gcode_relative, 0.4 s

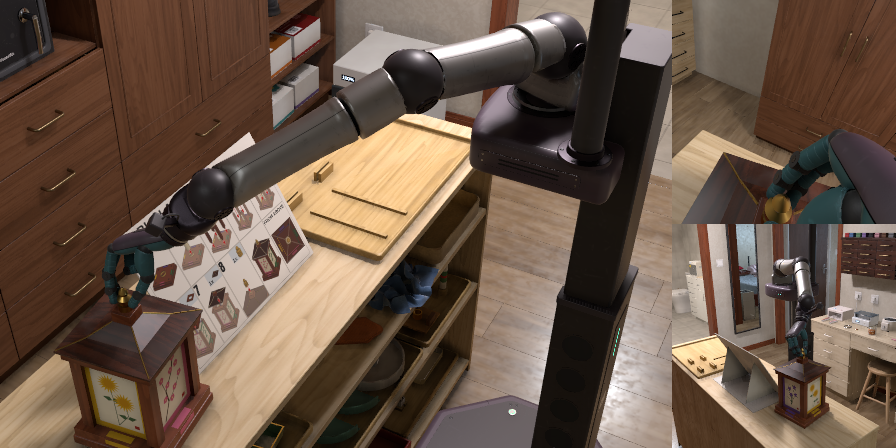R 505 687 1142, 2 39 -92, 100 5 5, 15, tips 15 30 124, 24 60 126, 6 60 125, -10 43 56, -22 42 51. Base. Camera -349 1528 2148, 39 -70 -60, -87 -49 0

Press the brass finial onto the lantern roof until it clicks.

G91 G1 X-0.9 Y-0.9 Z0.5 A-0.3 B0.5 C0.0 S18.6
M100 (thumb) -1.9 -28.9 9.3
M100 (index) 3.0 17.5 5.5
M100 (middle) 0.9 13.1 4.7
